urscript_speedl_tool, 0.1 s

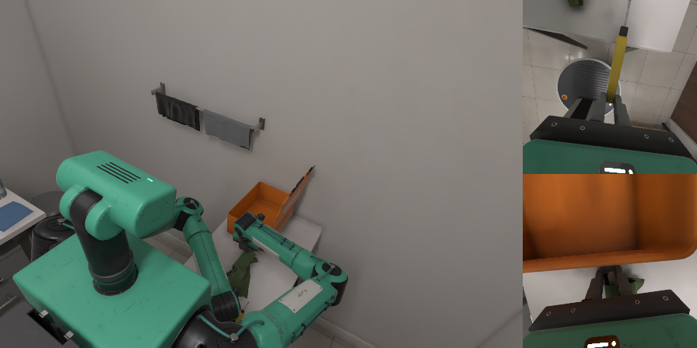R 53 1046 827, 11 97 22, 90 0 -44, 24. L -14 1016 447, 2 100 6, 87 1 -49, 15. Base. Camera 1063, 6 61 79, 99 -10 0

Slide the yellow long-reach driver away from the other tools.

speedl(in_tool([0.000, 0.000, 0.000, 0.00, 0.00, 0.00]), a=5) # right
rq_move(213) # right
speedl(in_tool([0.093, 0.135, 0.011, 0.00, 0.00, 0.00]), a=5) # left
rq_move(233) # left
set_base([0.000, 0.000, 0.00])
